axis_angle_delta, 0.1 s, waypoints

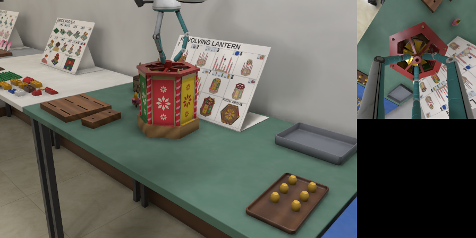R 527 -368 238, 2 -1 -100, 99 -12 2, 37, tips 0 -25 199, 21 13 199, -21 13 199. Base. Camera -459 -789 448, 87 34 -36, 37 -93 1

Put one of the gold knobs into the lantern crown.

position: -2.8 -6.5 1.0; rotation: 0.03 -0.18 0.98 0.1; gripper: 3.8; thumb: 0.0 -0.1 0.1; index: 0.0 0.0 0.0; middle: -0.1 0.0 0.1
base: 0.0 0.0 0.0
